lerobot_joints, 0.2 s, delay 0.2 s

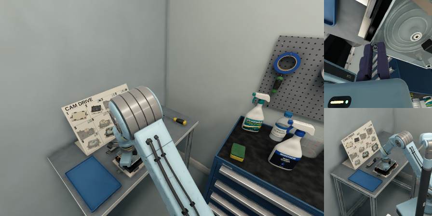R joints -26 34 -15 110 3 44 103, 525 122 72, 0 0 -100, 92 -38 0, 10. Torso joints 522. Base. Camera 23 152 682, 79 -31 -53, -37 -93 0
{"j1.pos": -26.0, "j2.pos": 34.4, "j3.pos": -15.3, "j4.pos": 109.7, "j5.pos": 2.8, "j6.pos": 43.8, "j7.pos": 103.0, "grip.pos": 13, "t1.pos": 522.5, "forward.pos": 0.0, "left.pos": 0.0, "turn_left.pos": 0.0}

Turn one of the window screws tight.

{"j1.pos": -35.9, "j2.pos": 36.5, "j3.pos": -29.5, "j4.pos": 110.4, "j5.pos": 15.0, "j6.pos": 46.7, "j7.pos": 137.9, "grip.pos": 35, "t1.pos": 522.5, "forward.pos": -0.2, "left.pos": -0.1, "turn_left.pos": 0.0}
